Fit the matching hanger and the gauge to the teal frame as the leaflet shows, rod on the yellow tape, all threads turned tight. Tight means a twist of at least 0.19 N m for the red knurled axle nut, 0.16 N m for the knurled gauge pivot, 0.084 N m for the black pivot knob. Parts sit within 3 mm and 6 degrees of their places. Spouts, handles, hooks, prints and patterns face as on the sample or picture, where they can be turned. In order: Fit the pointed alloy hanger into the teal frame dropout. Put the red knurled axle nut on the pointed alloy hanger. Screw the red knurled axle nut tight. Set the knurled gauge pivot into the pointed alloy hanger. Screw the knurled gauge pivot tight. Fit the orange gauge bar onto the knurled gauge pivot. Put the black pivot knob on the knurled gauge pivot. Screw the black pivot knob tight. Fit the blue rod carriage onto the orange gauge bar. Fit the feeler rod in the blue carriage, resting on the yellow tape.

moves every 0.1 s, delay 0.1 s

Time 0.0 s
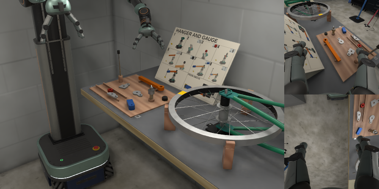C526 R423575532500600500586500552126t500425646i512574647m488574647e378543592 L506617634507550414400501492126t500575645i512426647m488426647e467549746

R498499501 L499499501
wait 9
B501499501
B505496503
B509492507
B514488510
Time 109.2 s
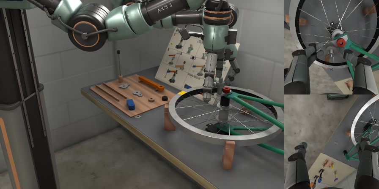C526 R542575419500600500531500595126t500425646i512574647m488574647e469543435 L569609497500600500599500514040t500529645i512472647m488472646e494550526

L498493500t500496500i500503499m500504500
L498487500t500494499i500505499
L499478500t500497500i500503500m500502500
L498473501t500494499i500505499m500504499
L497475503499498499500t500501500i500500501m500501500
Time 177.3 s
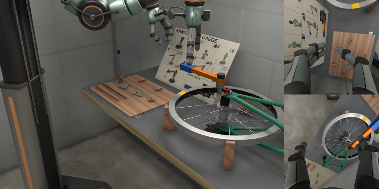C526 R539575477500600500523500597126t500425646i512574647m488574647e464543486 L522597590536592484425519436030t500524646i512477646m488477647e436569628

L466527496492503480500t500501500m500501500
L465531495488502487500t500503501
L466528501484505497500m500499500
L468522507481508504500
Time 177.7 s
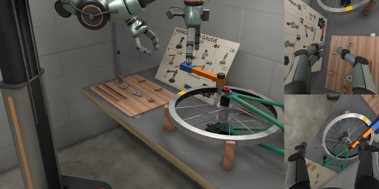C526 R538575477500600500523500597126t500425646i512574647m488574647e464543486 L508609588556578472428529436027t500523645i512478646m488479646e405563637

L475512513482509507500
L480506515485509507500
L484501514488509506500
L487498511490507504500
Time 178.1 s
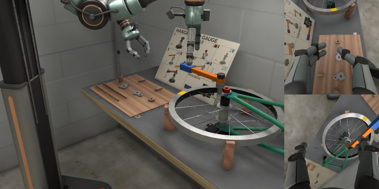C526 R539575478500600500523500597126t500425646i512574647m488574647e464542486 L497614592544572447419507442028t500523646i512478646m488478646e408543661

L488498509491506503500
L489498509492506502500
L490498510493506502500
L490498510493506502500
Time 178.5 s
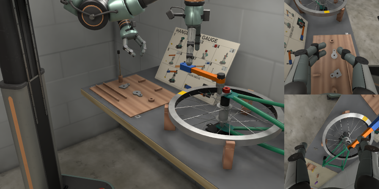C526 R539575477500600500523500597126t500425646i512574647m488574647e464543486 L492613596536566434414498450028t500523646i512478646m488478646e415531670

L490497510492506501500
L488497512491506500500
L486496514490507500500
L481495521486510498500
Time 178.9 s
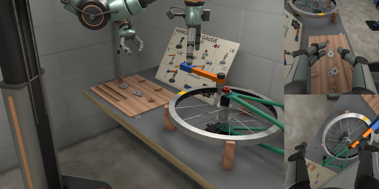C526 R539575477500600500523500597126t500425646i512574647m488574647e464543486 L488613601529558424410491458028t500523646i512478646m488478646e419525674

L477493529481513496500
L475493534478512493500
L473494535478511491500
L474498532480510490500
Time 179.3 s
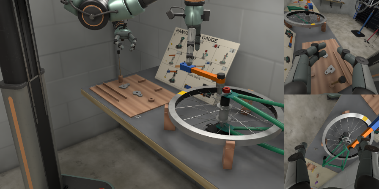C526 R539575477500600500523500597126t500425646i512574647m488574647e464543486 L478610613519534408403490477028t500523646i512478646m488478646e417527672

L476502528482508490500
L483506518487505493500
L490509508493503496500
L495507501
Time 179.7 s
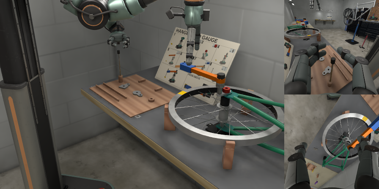C526 R539575477500600500523500597126t500425646i512574647m488574647e464543486 L469611624513510401401500487028t500523646i512478646m488478646e415542664

hold
hold
hold
L499499500
L499500500
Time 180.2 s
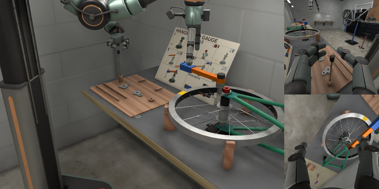C526 R539575477500600500523500597126t500425646i512574647m488574647e464543486 L468613624512509401401500488028t500523646i512478646m488478646e416545661

L498504500
L496509501t500499500
L496514501t500495498i500503499m500503499
L497517500t500499500i500499500m500500501
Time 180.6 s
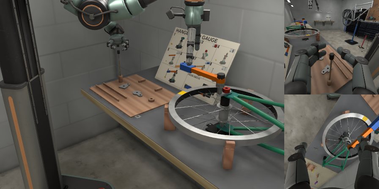C526 R539575477500600500523500597126t500425646i512574647m488574647e464543486 L468615625512509401401500488028t500523646i512478646m488478646e416547659

L498515499t500494498i500504499m500504499
L499510499t500490497i500508498m500508498
L499504499t500501501i500499501m500501500
Lt500504502i500499501
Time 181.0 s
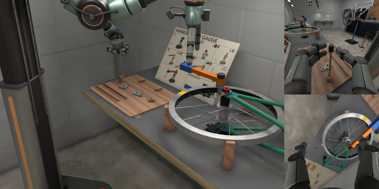C526 R539575477500600500523500597126t500425646i512574647m488574647e464543486 L467621625512509401401500488018t500517644i512481645m488482646e420553654

Lt500503502i500498501m500498501
Lt500496501i500504501m500503501
Lt500495500
Lt500495500i500504500m500504500
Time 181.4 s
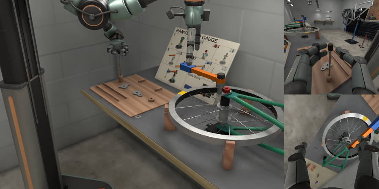C526 R539575477500600500523500597126t500425646i512574647m488574647e464543486 L467622625512509401401500488019t500518645i512481646m488482646e420554654

Lt500495500i500506500m500505500
Lt500495500i500506500m500505500
Lt500500499i500501500m500505500
Lt500500499m500505500
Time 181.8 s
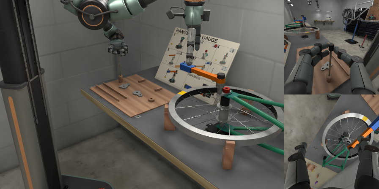C526 R539575477500600500523500597126t500425646i512574647m488574647e464543486 L467622625512509401401500488010t500513646i512485648m488487647e420553654

Lm500506500
Lt500495499i500505499m500502499
Lt500489496i500509497m500506497
Lt500484493i500513495m500509494
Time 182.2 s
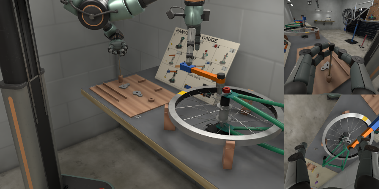C526 R539575477500600500523500597126t500425646i512574647m488574647e464543486 L467622625512509401401500488009t500514646i512486647m488490648e420553654

Lm500511495
Lt500485493i500513495
hold
hold
Lm500509496
hold
hold
L498499498
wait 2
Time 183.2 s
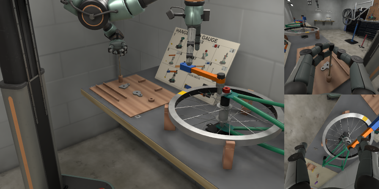C526 R539575477500600500523500597126t500425646i512574647m488574647e464543486 L467622625512509401401500488005t500511645i512487647m488492646e420553654

Lt500491496i500509497m500506498
Lt500498499i500502499m500501499
Lt500501500i500499500m500499500
Lt500502500i500498500m500498500
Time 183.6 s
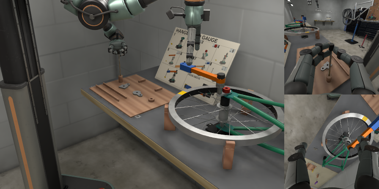C526 R539575477500600500523500597126t500425646i512574647m488574647e464543486 L467622625512509401401500488007t500512645i512486647m488490646e420553654

Lt500504500i500497500m500497500
Lt500506500i500495500m500494500
Lt500511500i500490499m500486500
Li500493499m500489500
hold
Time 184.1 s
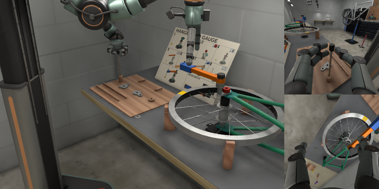C526 R539575477500600500523500597126t500425646i512574647m488574647e464543486 L467622624512509401401500488019t500519645i512481647m488484646e420553654

hold
L499497500
L499494500
L499490500
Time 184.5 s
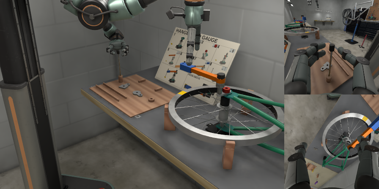C526 R539575477500600500523500597126t500425646i512574647m488574647e464543486 L467621624512509401401500488031t500525645i512476646m488477646e420553654

L499483499
L499480499
L498483499
L499488499499500500500
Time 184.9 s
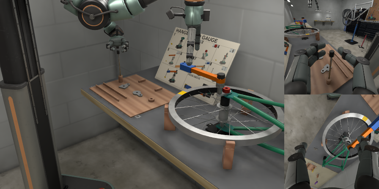C526 R539575477500600500523500597126t500425646i512574647m488574647e464543486 L467615624512509401401500488031t500525645i512476646m488477646e415546660

hold
hold
hold
hold
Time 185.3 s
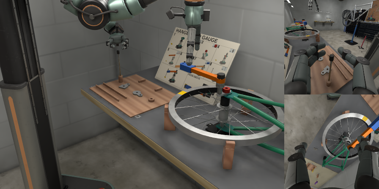C526 R539575477500600500523500597126t500425646i512574647m488574647e464543486 L467613624512508401401500488031t500525645i512476646m488477646e415545661

L497503499
L497508499t500496499i500503499m500502499
L498514499t500497500i500503500m500502500
L498518499i500502500
L499515498t500493498i500506499m500506499
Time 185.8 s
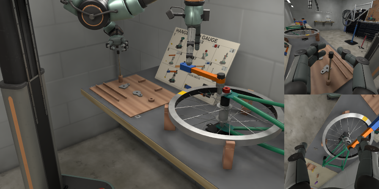C526 R539575477500600500523500597126t500425646i512574647m488574647e464543486 L467616624512508401401500488027t500522645i512478646m488478646e417549658

L499510499t500500501i500500501m500499500
L499504499t500495498i500504499m500503499
L498501499t500502501i500499501m500500501
Lt500497499i500503499m500502500
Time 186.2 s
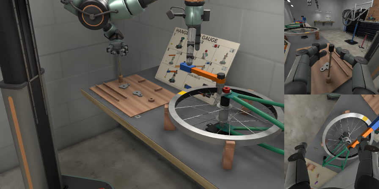C526 R539575477500600500523500597126t500425646i512574647m488574647e464543486 L467621624512508401401500488022t500520645i512480646m488480646e420554654

Lt500500501i500502501m500501501
Lt500498501i500504501m500503501
Lt500498501m500503501
Lt500497501i500505500m500504500
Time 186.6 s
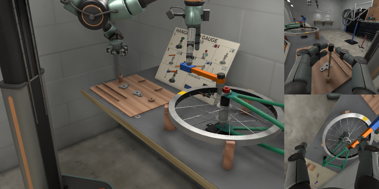C526 R539575477500600500523500597126t500425646i512574647m488574647e464543486 L466622624512508401401500488019t500518645i512483647m488481646e420554654

Lt500496501i500506500m500505500
Lt500495500i500506500m500505500
Lt500495500i500501499m500505500
Lt500499500m500505500
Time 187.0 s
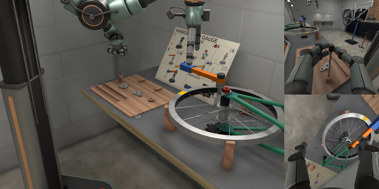C526 R539575477500600500523500597126t500425646i512574647m488574647e464543486 L467622624512508401401500488011t500514646i512487648m488486647e420554654

Lm500505500
Lt500495498i500506498m500503499
Lt500489496i500510497m500506497
Lt500484493i500514496m500510495
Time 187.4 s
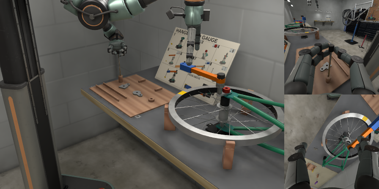C526 R539575477500600500523500597126t500425646i512574647m488574647e464543486 L467622624512508401401500488009t500513646i512486647m488489648e420554654

Lt500484492i500514495m500511494
Lm500511495
Lt500485493
hold
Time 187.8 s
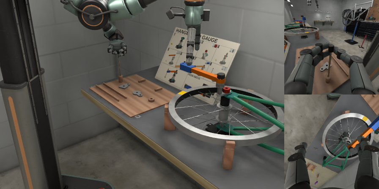C526 R539575477500600500523500597126t500425646i512574647m488574647e464543486 L466622624512508401401500488005t500511645i512487647m488489646e420554654

hold
L499493500
L499486500
L499477500
L500472498
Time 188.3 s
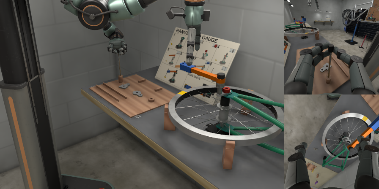C526 R539575477500600500523500597126t500425646i512574647m488574647e464543486 L467619624512508401401500488005t500511645i512487647m488489646e418551656

L503472494
L508476487
L516477476499501500500
L525476465498501500500
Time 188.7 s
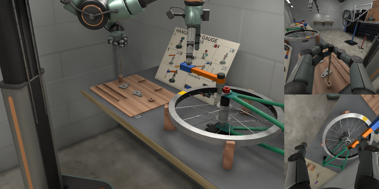C526 R538575477500600500523500597126t500425646i512574647m488574647e464543486 L469608622512509401401500488005t500511645i512487647m488489646e414541664

L531476458497501501500
L533476454498501502500
L534475452499501503500
L534474452499501505500
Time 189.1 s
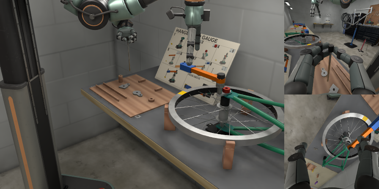C526 R539575477500600500523500597126t500425646i512574647m488574647e464542486 L483598605509506401400498490005t500511645i512487647m488489646e418541664

L535473452500501506500
L534473454501500506500
L533472454501500506500
L533471453502499506500
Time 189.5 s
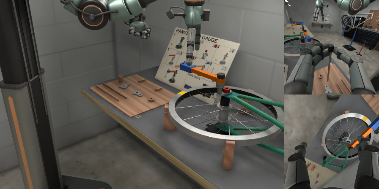C526 R539575477500600500523500597126t500425646i512574647m488574647e464543486 L499587585507506400401490492005t500511645i512487647m488489646e424550658

L533470453502499504500
L532471453502499502500
L533472452502499499500
L534473451502498497500
